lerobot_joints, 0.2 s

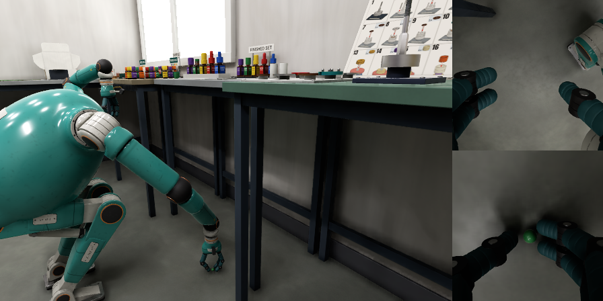R joints 83 41 -81 45 75 -41 50, 548 -273 18, 0 0 -100, 95 -32 0, 18, tips 0 -18 146, 12 17 147, -12 17 147. L joints 110 120 -11 142 -37 104 -61, 317 279 691, 0 1 -100, -64 -77 -1, 60, tips 0 40 146, 12 -37 147, -12 -38 147. Torso joints 31. Base. Camera -2 -1170 883, 56 78 -28, 81 -58 -2
{"right_j1.pos": 83.2, "right_j2.pos": 41.2, "right_j3.pos": -80.9, "right_j4.pos": 45.2, "right_j5.pos": 74.7, "right_j6.pos": -40.6, "right_j7.pos": 50.1, "right_grip.pos": 14, "right_thumb_x.pos": 0.0, "right_thumb_y.pos": -18.0, "right_thumb_z.pos": 145.7, "right_index_x.pos": 11.5, "right_index_y.pos": 16.7, "right_index_z.pos": 146.6, "right_middle_x.pos": -11.5, "right_middle_y.pos": 17.1, "right_middle_z.pos": 146.8, "left_j1.pos": 109.9, "left_j2.pos": 120.0, "left_j3.pos": -11.1, "left_j4.pos": 142.2, "left_j5.pos": -36.7, "left_j6.pos": 103.8, "left_j7.pos": -61.0, "left_grip.pos": 48, "left_thumb_x.pos": 0.0, "left_thumb_y.pos": 39.5, "left_thumb_z.pos": 145.5, "left_index_x.pos": 11.5, "left_index_y.pos": -37.4, "left_index_z.pos": 147.0, "left_middle_x.pos": -11.5, "left_middle_y.pos": -37.9, "left_middle_z.pos": 146.5, "t1.pos": 30.7, "forward.pos": 0.0, "left.pos": 0.0, "turn_left.pos": 0.0}

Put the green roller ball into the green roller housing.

{"right_j1.pos": 83.2, "right_j2.pos": 40.7, "right_j3.pos": -80.8, "right_j4.pos": 44.5, "right_j5.pos": 74.9, "right_j6.pos": -40.5, "right_j7.pos": 49.7, "right_grip.pos": 14, "right_thumb_x.pos": 0.0, "right_thumb_y.pos": -18.2, "right_thumb_z.pos": 145.6, "right_index_x.pos": 11.5, "right_index_y.pos": 16.8, "right_index_z.pos": 146.6, "right_middle_x.pos": -11.5, "right_middle_y.pos": 16.4, "right_middle_z.pos": 146.7, "left_j1.pos": 109.9, "left_j2.pos": 120.0, "left_j3.pos": -11.1, "left_j4.pos": 142.2, "left_j5.pos": -36.7, "left_j6.pos": 103.8, "left_j7.pos": -61.0, "left_grip.pos": 48, "left_thumb_x.pos": 0.0, "left_thumb_y.pos": 39.4, "left_thumb_z.pos": 145.9, "left_index_x.pos": 11.5, "left_index_y.pos": -37.8, "left_index_z.pos": 147.0, "left_middle_x.pos": -11.5, "left_middle_y.pos": -38.3, "left_middle_z.pos": 146.5, "t1.pos": 30.7, "forward.pos": 0.2, "left.pos": -0.2, "turn_left.pos": 0.0}
